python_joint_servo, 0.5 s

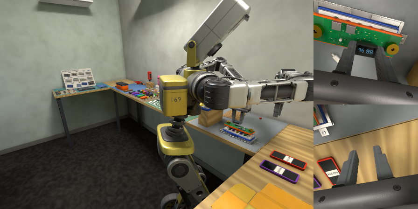R joints 92 10 -91 70 -87 90 122, 505 -13 150, 0 0 -100, 88 48 0, 27. L joints 101 25 -112 120 -89 70 -56, 331 59 89, 0 0 -100, -52 86 0, 32. Torso joints 394. Base. Camera -208 -716 498, 8 94 -33, 99 -10 -4
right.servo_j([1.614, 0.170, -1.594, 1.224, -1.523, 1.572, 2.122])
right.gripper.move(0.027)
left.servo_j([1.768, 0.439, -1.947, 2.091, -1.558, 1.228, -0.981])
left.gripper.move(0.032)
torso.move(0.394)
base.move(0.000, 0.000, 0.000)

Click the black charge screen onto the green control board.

right.servo_j([1.615, 0.169, -1.594, 1.223, -1.522, 1.573, 2.121])
left.servo_j([1.751, 0.425, -1.993, 2.081, -1.595, 1.187, -0.989])
left.gripper.move(0.023)
